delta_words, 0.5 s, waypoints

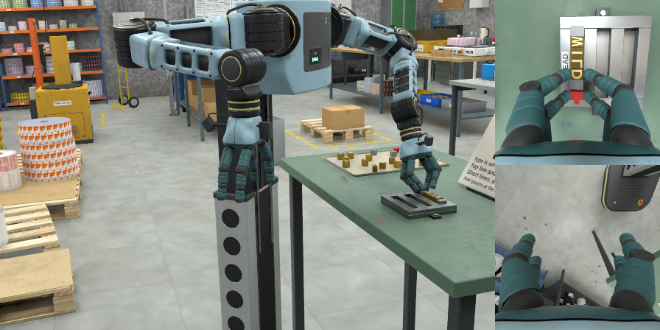R -13 298 1000, 0 100 0, 46 0 89, 112, tips 19 -66 131, 19 66 131, -19 66 131, -19 -66 131. L 472 461 1463, 16 91 -39, -96 5 -26, 15, tips 19 16 131, 19 -16 131, -19 -16 132, -19 16 131. Base. Camera 1369, -1 25 97, 100 4 0

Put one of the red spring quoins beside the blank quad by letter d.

R near 1t500500500i500500500m500500500r500500500 L right 1 down 1 tipnear 1 tipleft 2 open 1t500500500i500501500m500514495r500489497 B500500500
